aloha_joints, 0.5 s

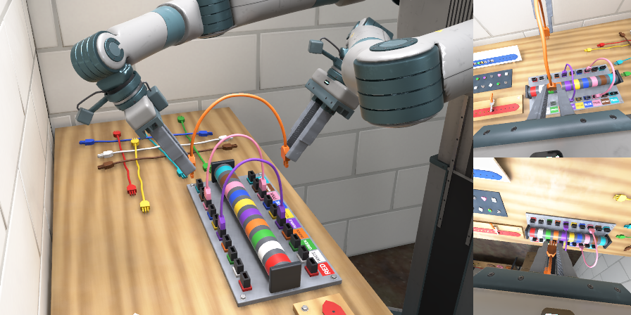R joints 80 16 -81 53 104 -108 -125, 652 -114 247, -50 14 -85, -25 -97 -1, 23. L joints 84 5 -103 136 45 -102 116, 445 -60 246, 56 -14 -82, -24 -97 0, 23. Torso joints 893. Base. Camera 985 684 710, -43 -77 -46, -87 49 -1
[1.464, 0.088, -1.795, 2.375, 0.778, -1.782, 2.031, 0.18, 1.403, 0.275, -1.417, 0.928, 1.819, -1.883, -2.185, 0.18, 0.893, 0.000, 0.000, 0.000]

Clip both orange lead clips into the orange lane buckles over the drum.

[1.317, -0.051, -2.089, 2.252, 0.501, -1.785, 2.212, 0.00, 1.262, 0.363, -1.530, 1.151, 1.825, -1.705, -2.137, 0.00, 0.893, 0.000, 0.000, 0.001]
